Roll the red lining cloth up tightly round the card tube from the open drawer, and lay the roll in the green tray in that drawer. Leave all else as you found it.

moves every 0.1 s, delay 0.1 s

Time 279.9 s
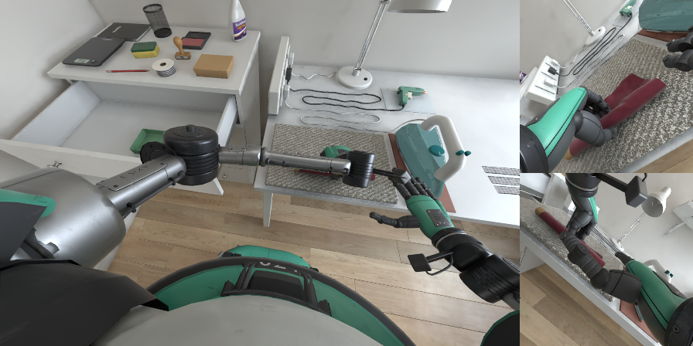C561 R596627286499593537497463593094t618539541i526644597m504653602r482645597l460623585e612552173 L562628318501600503477503403030t515477624i521433626m504432626r488434622l471434611e471571296

L500499500t500504500i500493499l501492499
Lm500496500r500497500l501494499
hold
hold
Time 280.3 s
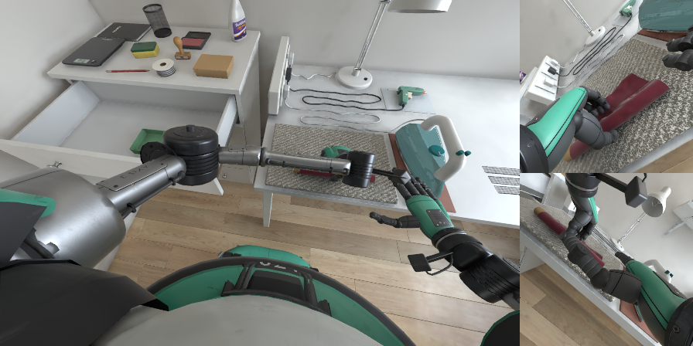C561 R596627286499593537497463593094t618539541i526644597m504653602r482645597l460623585e612552173 L562628318501600503477503403044t515483624i521424625m504424625r488424622l472422609e471571296

L500499500
hold
L500498500
L500495500
L500491501
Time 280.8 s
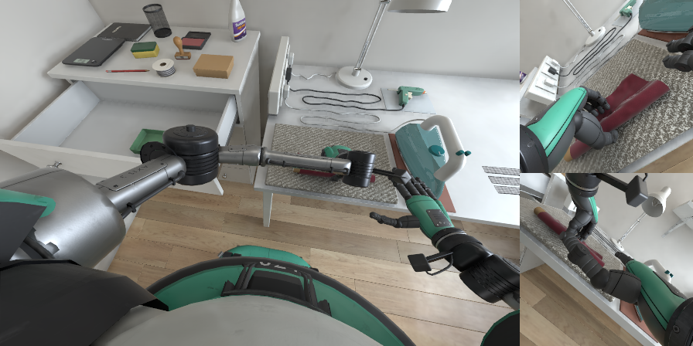C561 R596627286499593537497463593094t618539541i526644597m504653602r482645597l460623585e612552173 L562627318501600503477503403044t515483624i521424625m504424625r488424622l472421609e471570296

L500485501
L499479502
L497478505499500500500
L493480509498501501500
